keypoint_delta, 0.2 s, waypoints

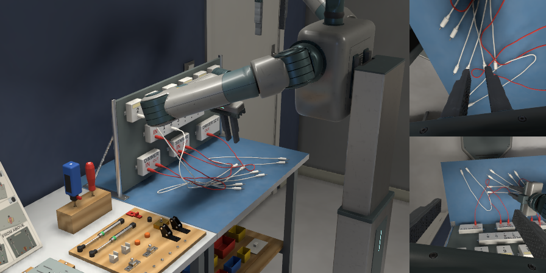R 240 442 2102, -1 100 1, -71 0 -71, 128. L 99 835 1995, 16 97 20, -78 0 63, 26. Base. Camera 1909, 0 38 92, 100 1 0

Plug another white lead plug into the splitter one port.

R500500501500500499500500499 L543552531537496502513496482 B500500500
